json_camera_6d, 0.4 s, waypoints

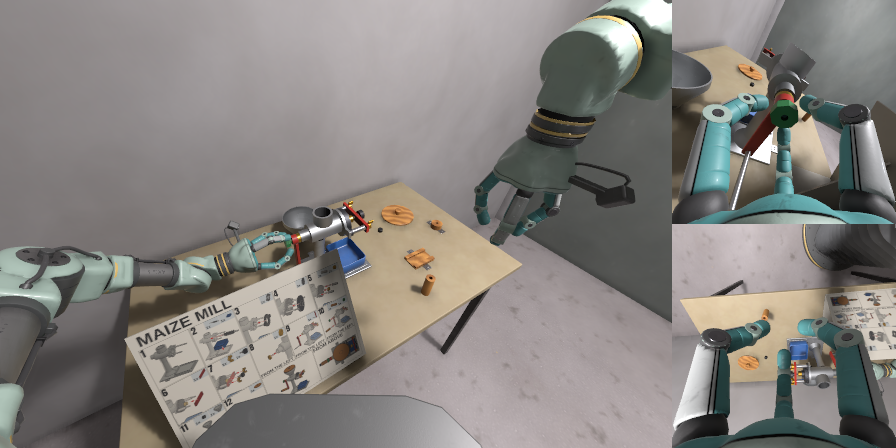R 271 6 412, -1 76 65, -100 -6 6, 38, tips 0 -27 146, 24 13 147, -24 14 146. L -144 52 710, 87 -32 38, 22 -42 -88, 42, tips 0 29 147, 25 -14 147, -25 -15 147. Base. Camera 1468, 0 -76 -65
{"right": {"position": [0.271, 0.006, 0.412], "rotation": [-0.080, 0.646, -0.759, -0.997, -0.056, 0.058], "gripper": 0.038, "thumb": [0.000, -0.027, 0.146], "index": [0.024, 0.013, 0.147], "middle": [-0.024, 0.014, 0.146]}, "left": {"position": [-0.144, 0.052, 0.710], "rotation": [-0.439, -0.848, 0.298, 0.224, -0.424, -0.877], "gripper": 0.042, "thumb": [0.000, 0.029, 0.147], "index": [0.025, -0.014, 0.147], "middle": [-0.025, -0.015, 0.147]}, "base": [0.000, 0.000, 0.000]}

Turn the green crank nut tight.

{"right": {"position": [0.271, 0.006, 0.412], "rotation": [-0.080, 0.645, -0.760, -0.997, -0.056, 0.058], "gripper": 0.038, "thumb": [0.000, -0.027, 0.146], "index": [0.024, 0.013, 0.147], "middle": [-0.024, 0.014, 0.146]}, "left": {"position": [-0.144, 0.052, 0.709], "rotation": [-0.425, -0.872, 0.241, 0.248, -0.368, -0.896], "gripper": 0.031, "thumb": [0.000, 0.024, 0.147], "index": [0.021, -0.012, 0.147], "middle": [-0.020, -0.012, 0.147]}, "base": [0.000, 0.000, 0.000]}
